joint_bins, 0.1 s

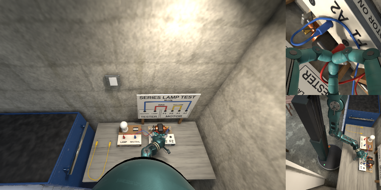R joints 5 -9 76 -90 -42 -34, 460 -124 88, 71 -17 -69, -13 92 -37, 2, tips 0 -10 136, 5 3 133, -10 6 136. Torso joints 841. Base. Camera 108 1 955, 67 1 -74, 1 -100 0

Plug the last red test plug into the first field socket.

128 128 128 131 127 126 0 128 129 127 127 128 127 129 127 127 128 128 128 128
